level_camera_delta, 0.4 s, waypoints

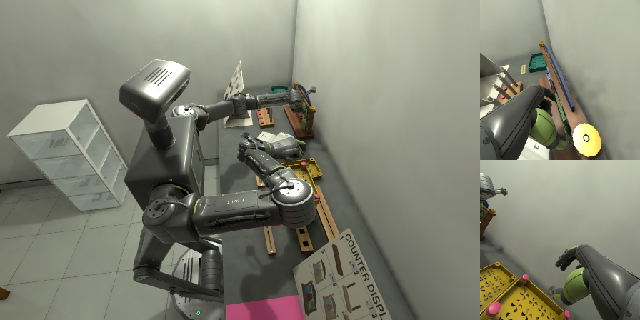R 158 639 669, 51 84 18, 79 -54 29, 39, tips 15 20 124, 23 74 125, 7 74 125, -10 40 66, -21 39 59. L 307 798 1178, 45 90 1, 11 -5 -99, 52, tips 14 0 124, 15 -91 125, 6 -44 64, -10 -42 57, -22 -41 52. Base. Camera 925, -6 69 72, 100 8 0

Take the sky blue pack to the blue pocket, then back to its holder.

R500500500500500500501t500500500m500500500r500500499l500500499 L487480500500500499501t500500500i500498500m500500500r500500500l501501500 B500500500
